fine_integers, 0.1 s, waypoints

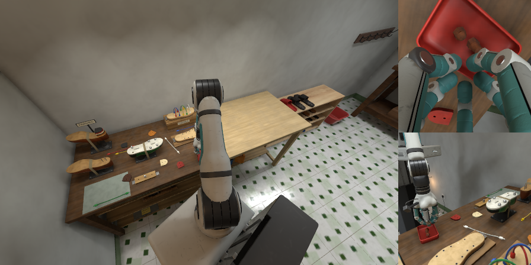R 454 -300 69, 0 0 -100, -64 77 0, 21, tips 0 -19 147, 17 -6 146, 11 15 146, -10 14 146, -16 -5 145. Base. Camera 0 130 978, 49 -45 -75, -68 -74 0
45408,-30048,6869,10635,-29560,15,2068,0,-1899,14665,1659,-609,14600,1088,1483,14637,-1009,1447,14589,-1571,-472,14544,0,0,0

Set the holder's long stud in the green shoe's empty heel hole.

48323,-20821,8691,13490,-28433,-10,2129,0,-1764,14607,1653,-620,14599,1048,1427,14665,-1041,1469,14592,-1759,-561,14631,-38,4,0
